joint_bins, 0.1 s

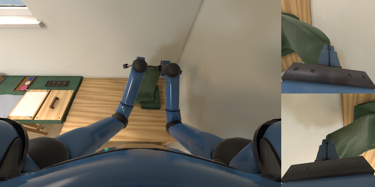R joints -8 20 118 -2 -87 -82, 649 -145 1252, 78 8 -62, -63 5 -78, 6. L joints -27 29 105 -20 -87 -78, 664 5 1265, 78 0 -63, 63 -12 77, 6. Torso joints 842. Base. Head 0 57. Camera 100 0 1755, 54 0 -84, 0 -100 0

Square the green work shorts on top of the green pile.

129 131 124 129 130 127 9 129 130 124 129 130 128 10 128 128 128 128 128 128
